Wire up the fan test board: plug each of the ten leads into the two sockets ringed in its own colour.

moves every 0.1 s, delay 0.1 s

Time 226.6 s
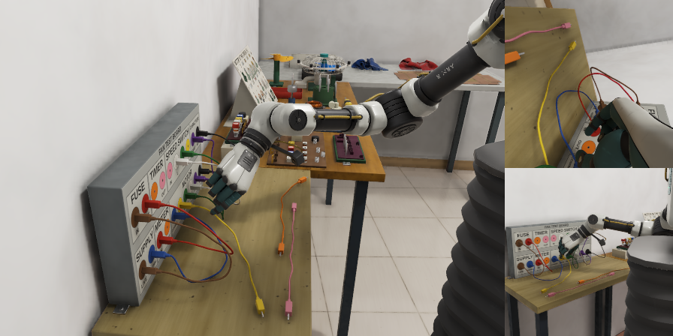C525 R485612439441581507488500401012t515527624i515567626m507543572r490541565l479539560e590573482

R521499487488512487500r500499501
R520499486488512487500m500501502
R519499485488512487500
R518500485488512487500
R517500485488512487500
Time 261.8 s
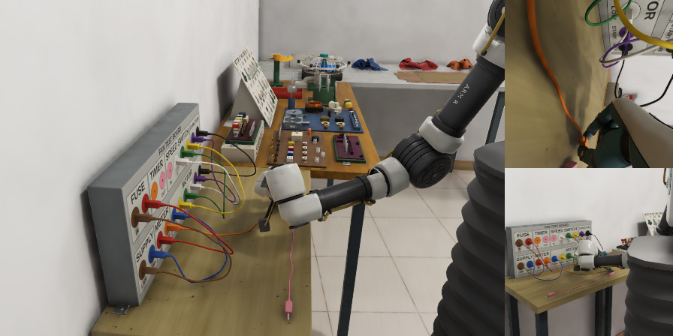C525 R521629483547564560421500562001t515534624i516558626m507544569r491540561l479539555e596591453

R504467492501481498500
R505468488501479498500
R503470484501479498500
R502474481501479498500
R499477477501478498500
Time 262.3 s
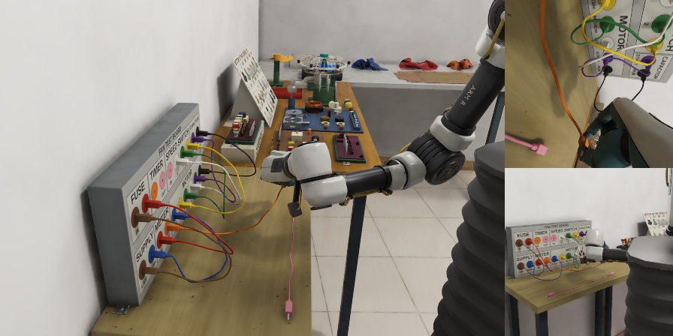C525 R521615478527562574406502533001t515534624i516558626m507544567r491541560l479540555e606592458

R497479474500478498500
R494480471500478498500
R492481470500479498500
R490483469500479498500
R489483469500479498500
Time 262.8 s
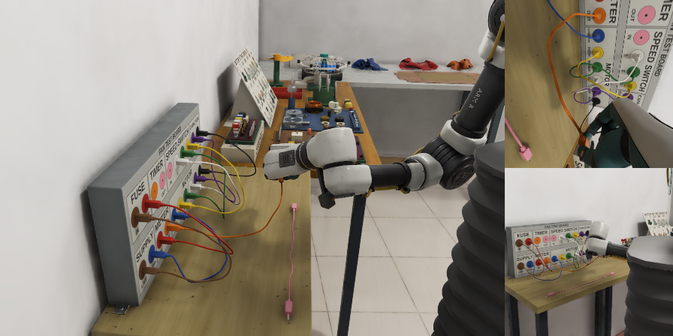C525 R517607465502561579400506498001t515534624i516558626m507544567r491541560l479540555e612594454

R488484469500478499500
R487485470500478499500
R487487472500478498500r499501499l500500499
R486487473500479498500
R486488473500479498500t501506498i501494498m500500499
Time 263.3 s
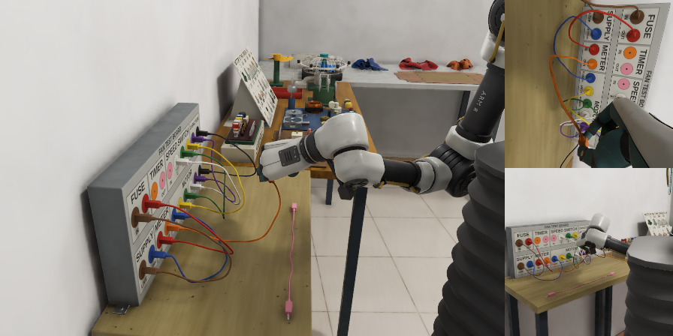C525 R510601452477561575407509464001t515534624i516558626m507544567r490541559l479540554e612595448

R485489473500478499500t501504499i501495499
R483489474500478499500t501505499i501494498
R481490475500478499500t500507498i501493497m500500499r500501499l500501499
R479490476501478499500t500508498i501492497m500501498r500501498l500501498
R478491476501478499500t501510497i502492497r500501498
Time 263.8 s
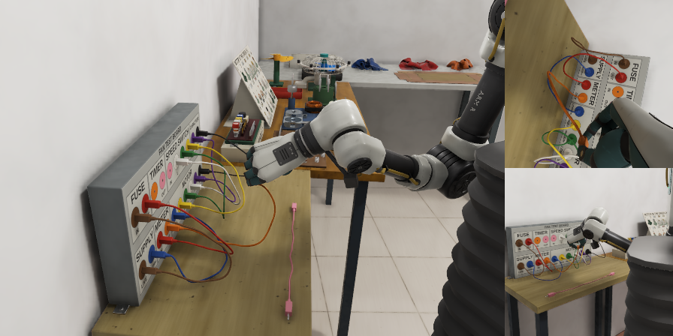C525 R500596440453562563425511434001t515534624i516557625m507544566r490542558l478541553e607594448

R476491476501478498500t501511497i501490497m500501498r500501498
R474491476501479498500i501490497m500500498l500501499
R472492476501479498500
R470493477501478498500i502489496
R468493477501478498500
